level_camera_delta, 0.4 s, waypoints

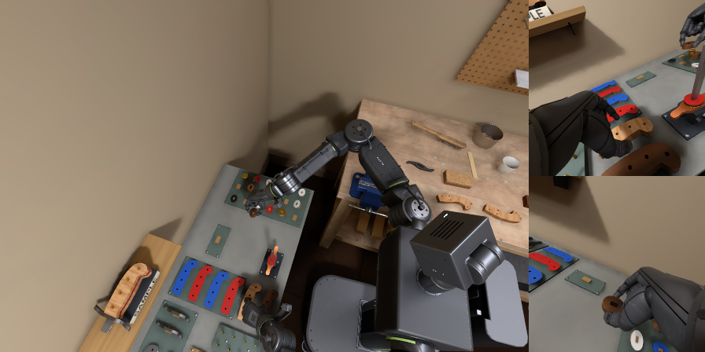R -51 1011 444, -18 91 -38, -94 -4 35, 13, tips 12 21 104, 12 57 105, 6 37 53, -8 34 48, -18 34 43. L -35 1039 127, 10 92 39, 93 5 -37, 24, tips 13 -14 104, 13 -64 106, 6 -36 62, -8 -34 55, -18 -33 50. Base. Camera 1122, -1 86 51, 100 1 0

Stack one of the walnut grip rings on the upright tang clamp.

R566418345500499499487t501515496i502485496m500500500r500500500l500500500 L500500500500500500500t500500500i500500500m500500500r500500499l500500500 B500500500
